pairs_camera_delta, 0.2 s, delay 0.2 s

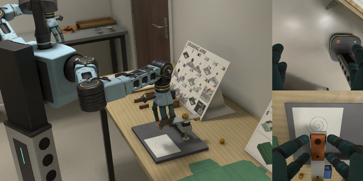R 112 120 1444, 8 91 40, -34 -36 87, 29, tips 18 -22 132, 19 23 131, -19 23 131, -19 -23 131. L -483 -296 2102, 8 91 40, 76 20 -61, 112, tips 19 66 131, 19 -66 131, -19 -66 131, -19 66 131. Base. Camera 830, -8 -91 -40

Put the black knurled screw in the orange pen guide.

R: position x=+0 y=-6 z=+0 rotation rx=-0.1 ry=-0.7 rz=-0.3 grip=+1 thumb thumb_x=+0 thumb_y=-2 thumb_z=-1 index index_x=+0 index_y=-1 index_z=+0 middle middle_x=+0 middle_y=+0 middle_z=+0 ring ring_x=+0 ring_y=+0 ring_z=+0 | L: position x=+0 y=+0 z=+0 rotation rx=-0.1 ry=+0.0 rz=+0.0 | base forward=+0 left=+0 turn_left=+0.0
